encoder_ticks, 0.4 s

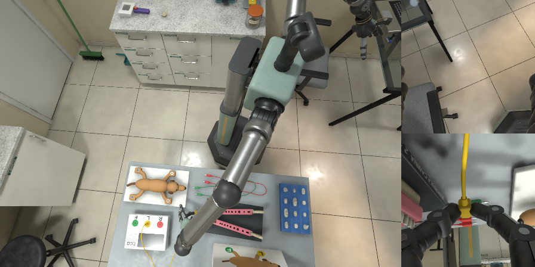R joints 10 107 -114 63 10 74 -101, -49 -720 74, -9 52 -85, -99 -15 1, 8, tips 0 -17 144, 23 81 144, 0 9 146, -23 84 143. L joints 46 128 -19 142 -51 12 -140, 419 405 392, 68 0 -73, -12 -99 -11, 126, tips 0 76 145, 23 -74 147, 0 -74 147, -23 -74 147. Torso joints 739. Base. Camera 8 -641 1263, -18 28 -94, 90 43 -4
2166,3265,747,2765,2157,2893,902,8,0,-17,144,23,81,144,0,9,146,-23,84,143,2569,3500,1832,3667,1464,2184,453,126,0,76,145,23,-74,147,0,-74,147,-23,-74,147,739,0,0,2048

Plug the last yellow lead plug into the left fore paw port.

2105,3324,799,2854,2142,2813,930,0,0,-7,141,23,77,145,0,-7,139,-23,80,144,2570,3500,1829,3666,1465,2183,451,126,0,76,145,23,-74,147,0,-74,147,-23,-74,147,740,0,0,2048
